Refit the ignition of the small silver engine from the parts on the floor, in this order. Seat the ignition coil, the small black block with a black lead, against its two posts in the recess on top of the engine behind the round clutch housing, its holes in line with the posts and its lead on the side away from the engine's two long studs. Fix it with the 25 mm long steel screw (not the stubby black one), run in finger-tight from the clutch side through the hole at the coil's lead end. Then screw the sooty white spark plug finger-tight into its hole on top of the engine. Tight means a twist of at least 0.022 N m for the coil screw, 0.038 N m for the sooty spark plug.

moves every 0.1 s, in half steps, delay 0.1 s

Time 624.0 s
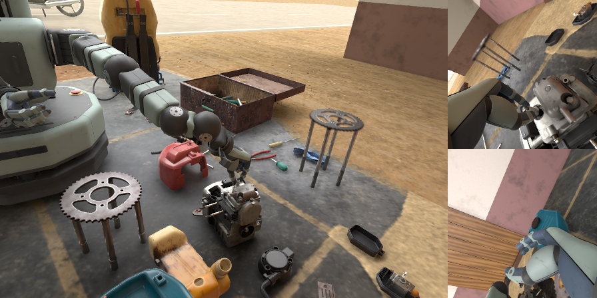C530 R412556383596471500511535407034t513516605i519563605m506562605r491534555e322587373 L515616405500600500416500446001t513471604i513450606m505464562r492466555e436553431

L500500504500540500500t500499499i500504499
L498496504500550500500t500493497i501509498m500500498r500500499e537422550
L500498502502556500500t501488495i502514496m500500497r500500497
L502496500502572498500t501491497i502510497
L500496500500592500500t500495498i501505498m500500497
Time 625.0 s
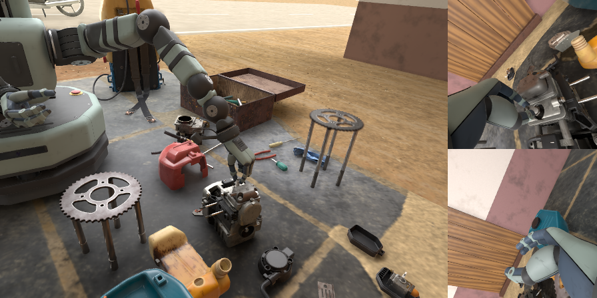C530 R412556383596471500511535407034t513516605i519563605m506562605r491534555e322587373 L516616405501600500432501573000t513469604i513452605m505463557r492466550e453531463

L496498498502592500500t502490497i503514495r500500498
L496500500502570500500t502489496i502515494m500500498
L496498504502532500500t503488496i502514494m500499498r499499499e506542502
L494498504502508502500
Lr500499499
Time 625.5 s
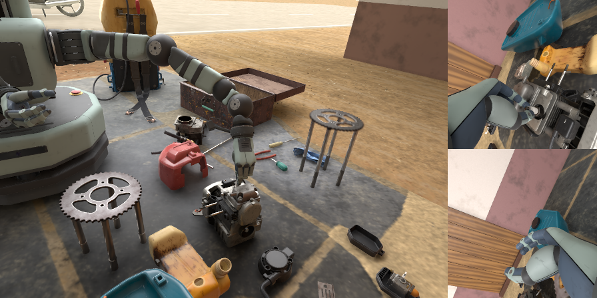C530 R412556383596471500511535407034t513516605i519563605m506562605r491534555e322587373 L516616405501600500484501599000t512469604i513452605m505463553r492465548e455544464

Lr500499499
Lt502495498i502508497
Lt500501500i500501500r500500501
L496498500500478502500i500499500r500501501
L496498500500442502500t500501500
L498498502502414502500t501501500
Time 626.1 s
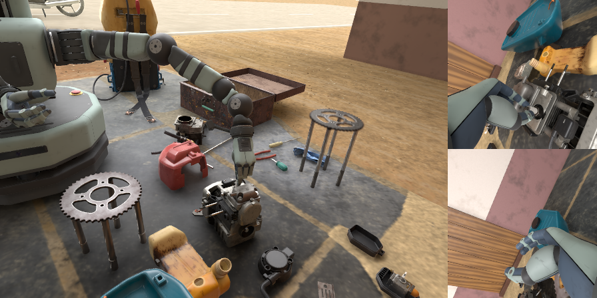C530 R412556383596471500511535407034t513516605i519563605m506562605r491534555e322587373 L516616405500600499473501596002t511470604i513450606m505462553r491465548e455537465

L500498504502400500500t501501500i500499500
L500498504502394500500t501502500i500498500
L500496502500394500500t500501500
L500496502500396498500
L498498500500396498500t500501500i499499499m500500502r500501502
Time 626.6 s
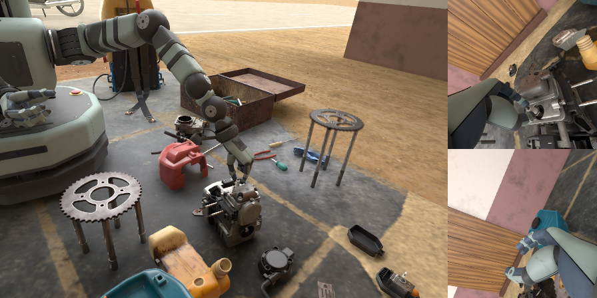C530 R412556383596471500511535407034t513516605i519563605m506562605r491534555e322587373 L516616406500600499406500535004t512472604i513448606m505462553r491465548e449528454

L498498500500400500500i500499500m500501506r500501504
L496498500500418502500t501502501m500500505r500501505e457570407
L496498498500436500500m500500502r500500504
L498498498500444498500m500500502r500500503e462598438
L494500496498456500500r500500502
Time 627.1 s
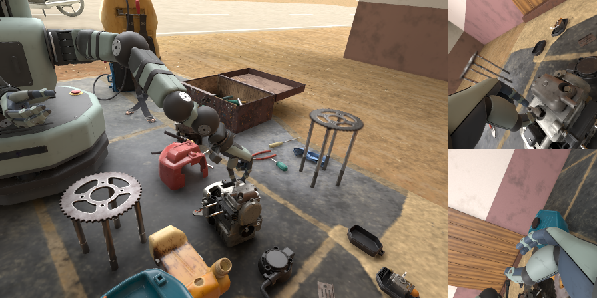C530 R412556383596471500511535407034t513516605i519563605m506562605r491534555e322587373 L516616406500600500409500458007t512474605i513447606m506463557r491466553e438548432

L494496494500480500500
L496496500m500500502r500500501
L498498502500500500500
Lm500500502
Lt500496500i500504500m500500502
